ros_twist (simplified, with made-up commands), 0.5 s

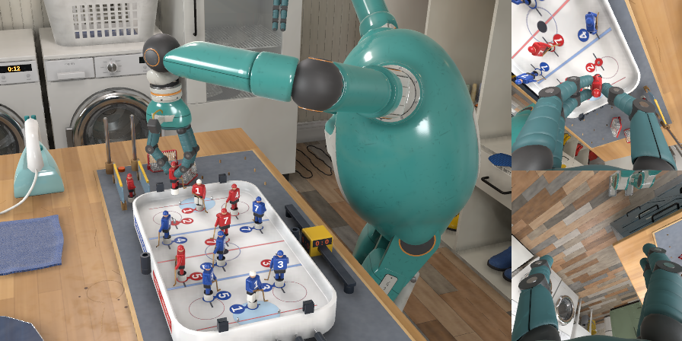R 310 -309 313, 1 0 -100, 0 100 0, 126, tips 0 -75 146, 12 74 147, -12 74 147. L 456 440 171, -5 0 -100, 98 -18 -5, 9, tips 0 14 145, 12 -13 146, -12 -13 146. Base. Camera 152 1571 718, 11 -90 -43, -99 -13 1

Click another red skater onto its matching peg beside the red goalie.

right_twist: {linear: {x: 0.000, y: 0.000, z: 0.000}, angular: {x: 0.00, y: 0.00, z: 0.00}}
right_gripper: {position: 0.126}
right_thumb: {thumb_x: 0.000, thumb_y: 0.000, thumb_z: 0.000}
right_index: {index_x: 0.000, index_y: 0.000, index_z: 0.000}
right_middle: {middle_x: 0.000, middle_y: 0.000, middle_z: 0.000}
left_twist: {linear: {x: 0.002, y: 0.018, z: -0.079}, angular: {x: 0.00, y: 0.00, z: 0.00}}
left_gripper: {position: 0.000}
left_thumb: {thumb_x: 0.000, thumb_y: 0.000, thumb_z: 0.000}
left_index: {index_x: 0.000, index_y: 0.000, index_z: 0.000}
left_middle: {middle_x: 0.000, middle_y: 0.000, middle_z: 0.000}
cmd_vel: {linear: {x: 0.000, y: 0.000}, angular: {z: 0.000}}
